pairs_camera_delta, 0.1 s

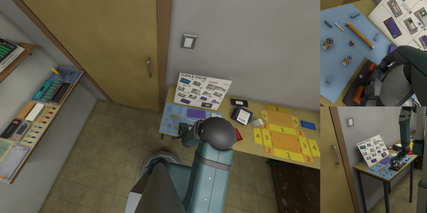R 184 194 883, 1 41 91, 24 -89 40, 9, tips 18 29 107, 18 61 108, 7 44 66. Base. Head 100 66. Camera 908, 0 -41 -91

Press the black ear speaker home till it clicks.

position x=+5 y=-6 z=-1 rotation rx=+1.5 ry=+0.7 rz=+0.3 grip=+1 thumb thumb_x=+0 thumb_y=+1 thumb_z=+0 index index_x=+0 index_y=+2 index_z=+0 middle middle_x=+0 middle_y=+0 middle_z=+2 | base forward=+0 left=+0 turn_left=+0.0 | head pan=-0.2 tilt=+0.0
